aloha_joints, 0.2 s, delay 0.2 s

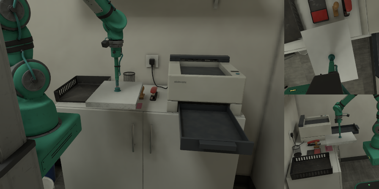R joints 32 -6 23 114 -14 57 -46, 393 -207 932, 1 1 -100, -4 -100 -1, 0. Torso joints 534. Camera -534 -460 1266, 93 14 -35, 14 -99 0
[0.566, -0.099, 0.404, 1.984, -0.247, 0.993, -0.799, 0.00, 0.534]

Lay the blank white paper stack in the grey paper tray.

[0.817, -0.121, 0.396, 2.014, -0.263, 0.996, -1.036, 0.00, 0.534]
